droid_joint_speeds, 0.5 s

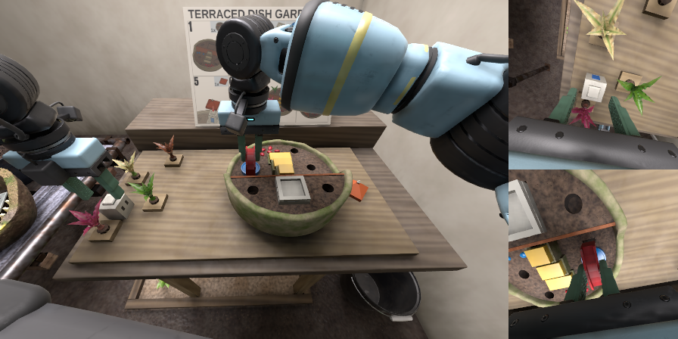R joints 140 -1 -89 71 102 -95 62, 532 68 117, 1 0 -100, -18 98 0, 21. L joints 149 78 -98 128 -77 99 61, 394 357 94, 0 0 -100, 19 -98 0, 54. Torso joints 259. Base. Head 9 46. Camera 238 12 379, 68 11 -72, 16 -99 0

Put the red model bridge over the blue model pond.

[-0.03, 0.01, -0.01, 0.03, -0.02, 0.02, -0.01, 0.88, 0.00, 0.00, 0.00, 0.00, 0.00, 0.00, 0.00, 0.51, 0.000, 0.000, 0.000, 0.000, 0.00, 0.00]
